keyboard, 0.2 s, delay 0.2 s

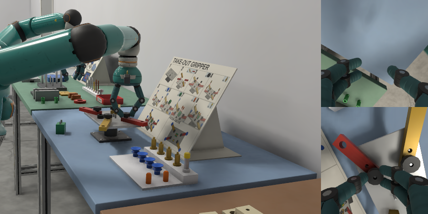R -97 268 1283, 0 100 0, -99 0 -11, 17, tips 0 -18 145, 12 16 146, -12 15 146. L -353 212 1671, 0 100 0, -57 0 -82, 41, tips 0 30 145, 12 -29 146, -12 -29 146. Base. Camera 1217, 1 19 98, 100 -5 0

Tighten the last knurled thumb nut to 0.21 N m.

R> a1 s1 e25 x15 thumb 0 1 0 index 0 -2 -1 middle 0 -1 0 L> x1
